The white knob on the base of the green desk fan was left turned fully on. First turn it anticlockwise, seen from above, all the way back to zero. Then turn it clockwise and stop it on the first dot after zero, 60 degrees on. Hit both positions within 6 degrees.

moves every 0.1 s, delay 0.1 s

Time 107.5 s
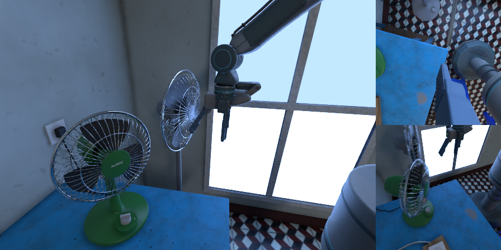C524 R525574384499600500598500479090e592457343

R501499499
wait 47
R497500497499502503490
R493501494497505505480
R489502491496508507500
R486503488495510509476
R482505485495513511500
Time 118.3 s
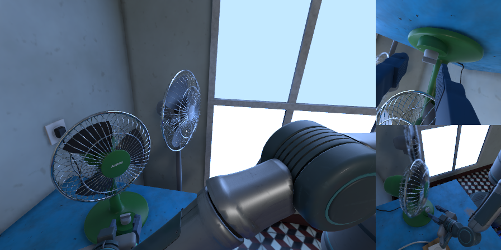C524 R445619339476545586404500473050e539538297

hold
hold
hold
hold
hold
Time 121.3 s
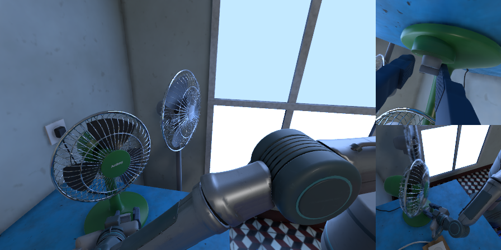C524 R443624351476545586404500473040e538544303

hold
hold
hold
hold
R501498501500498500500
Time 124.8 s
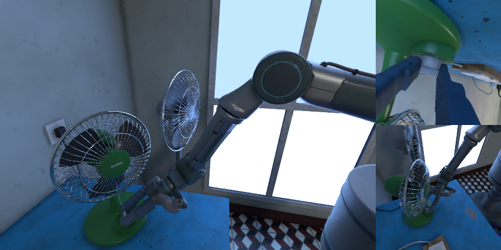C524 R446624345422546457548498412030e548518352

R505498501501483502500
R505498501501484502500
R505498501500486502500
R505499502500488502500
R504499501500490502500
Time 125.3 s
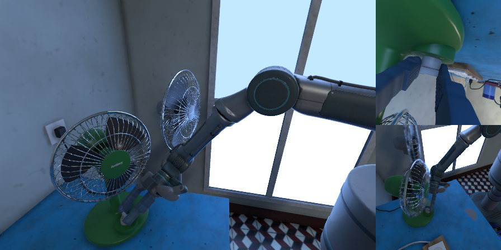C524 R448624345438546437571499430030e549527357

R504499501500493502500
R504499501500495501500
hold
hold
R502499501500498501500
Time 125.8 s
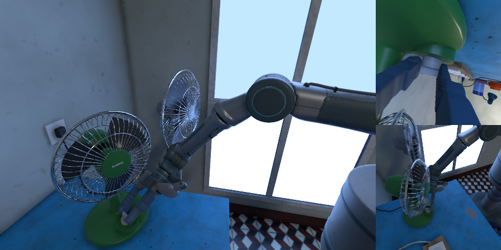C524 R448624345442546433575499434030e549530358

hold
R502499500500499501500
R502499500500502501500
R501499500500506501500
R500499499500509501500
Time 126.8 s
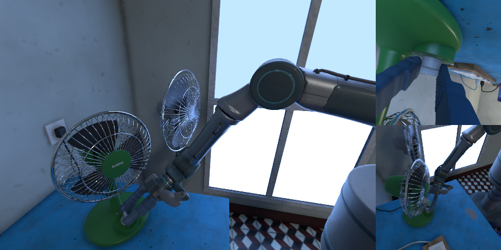C524 R447624345424545453552499415030e548519353

R498498500501517500500
R497498500501516500500
R497498500501516500500
R497498500501516500500
R497498500501516500500
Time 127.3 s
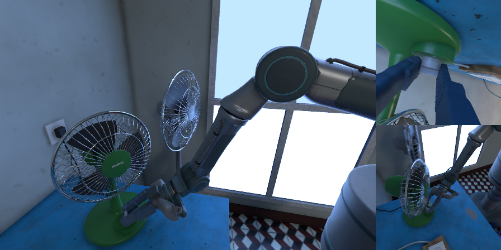C524 R446624345413545479523499403030e547513345

R497498500501516499500
R496498501501516499500
R496498501501516500500
R496498501501515500500
R496498501501512500500
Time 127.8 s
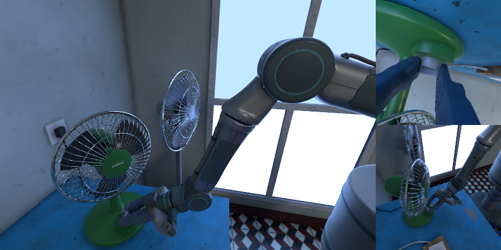C524 R445624346411545506493499400030e544511334

R497498501501510500500
R497498501501508500500
R498498501501505500500
R498498501501503500500
hold
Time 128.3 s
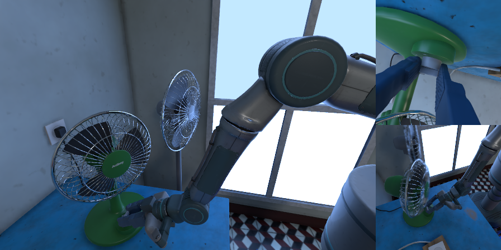C524 R445624346413545517480499402030e543511329

hold
hold
R500498501
R501498501501500500520
hold
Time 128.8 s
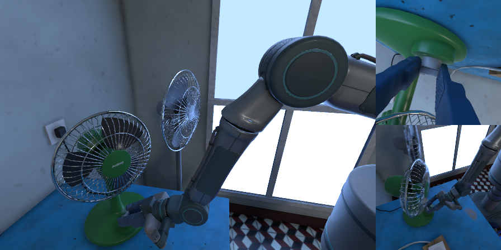C524 R445624346413546517480499402030e543511329

hold
hold
hold
hold
hold
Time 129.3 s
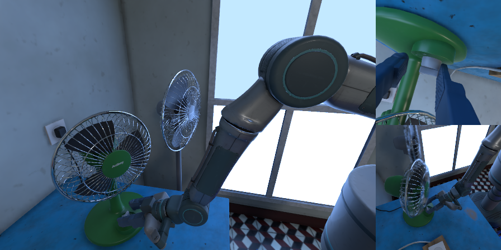C524 R445624346413546518480500402050e543511328

R502497499
R504496498
R510493496
R517490496
R525486495499500499500
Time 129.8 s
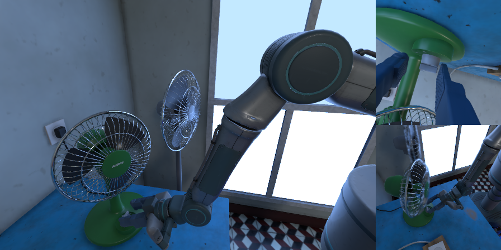C524 R448622345413545518480500402050e545507328

R530484495499500497500
R533482494498500492500
R535482493497500487500
R536480493497500484500
R534479494497500484500
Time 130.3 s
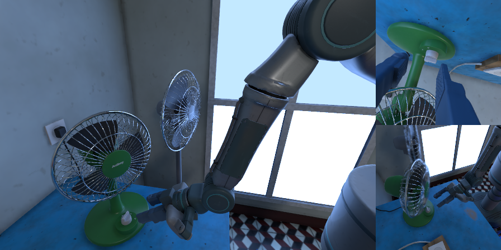C524 R466614341421560516480500402050e553489326

R530480495497500485500
R525482496497500486500
R519485497498500489500
R514488498499500492500
R508493499499500495500
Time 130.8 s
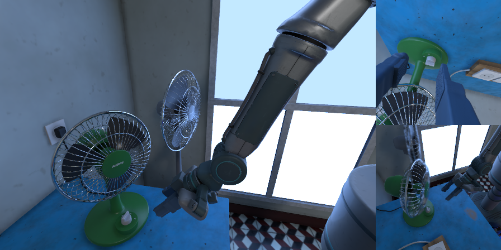C524 R477606339436575513480500402050e564474324

hold
hold
hold
hold
hold
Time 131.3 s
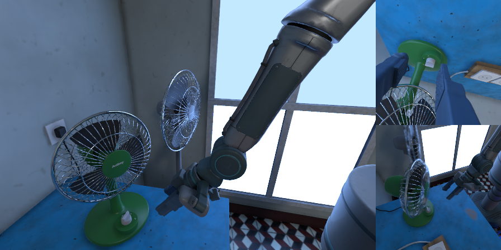C524 R478605339437577513480500402050e565473324

R501499500
hold
hold
R501499500
hold
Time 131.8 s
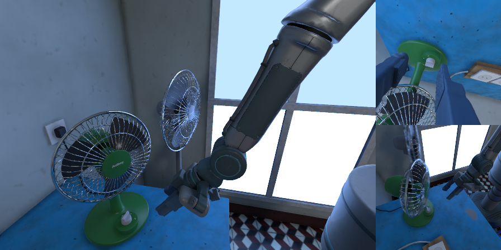C524 R478605339437577513480500402050e564473324

hold
hold
hold
hold
hold
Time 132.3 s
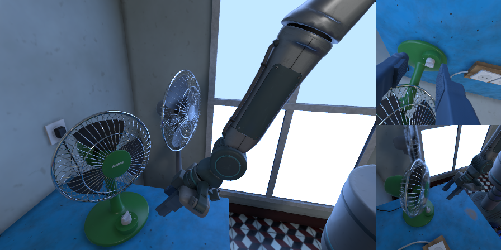C524 R478605339437577513480500402050e564474324

hold
hold
hold
hold
hold
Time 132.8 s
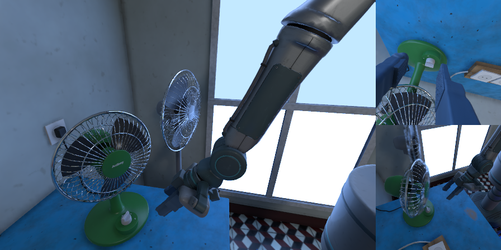C524 R478605339437577513480500402050e564474324

hold
hold
hold
hold
hold
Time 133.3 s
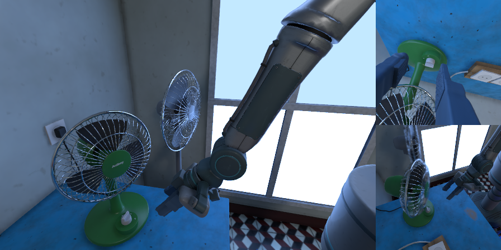C524 R478605339437577513480500402050e564474324

hold
hold
hold
hold
hold
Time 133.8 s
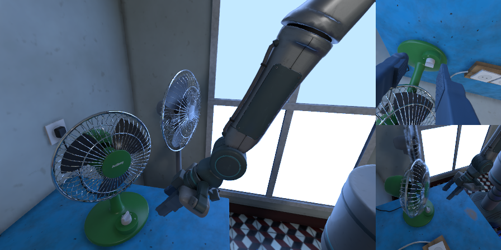C524 R478605339437577513480500402050e564474324

hold
hold
hold
hold
hold
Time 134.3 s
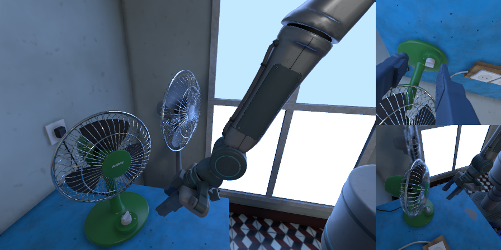C524 R478605339437577513480500402050e564474324

hold
hold
hold
hold
hold
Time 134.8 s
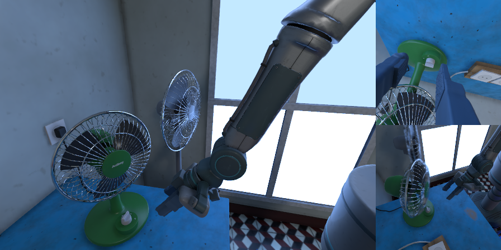C524 R478605339437577513480500402050e564474324

hold
hold
hold
hold
hold
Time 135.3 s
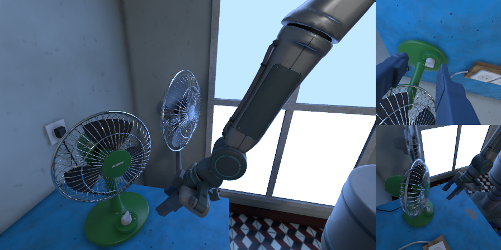C524 R478605339437577513480500402050e564474324

hold
hold
hold
hold
hold
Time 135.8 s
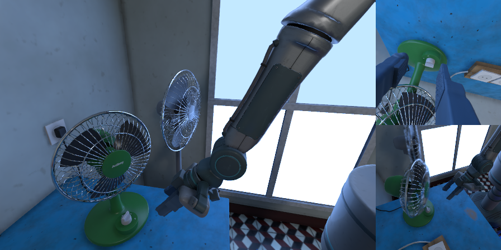C524 R478605339437577513480500402050e564474324

hold
hold
hold
hold
hold
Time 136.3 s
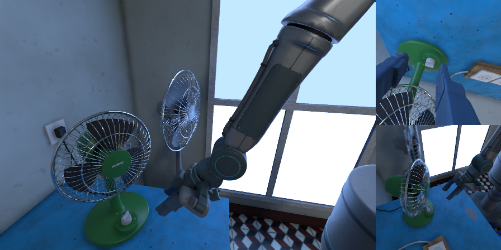C524 R478605339437577513480500402050e564474324

hold
hold
hold
hold
hold
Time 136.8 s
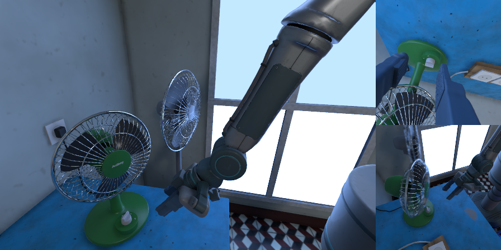C524 R478605339437577513480500402050e564474324

done
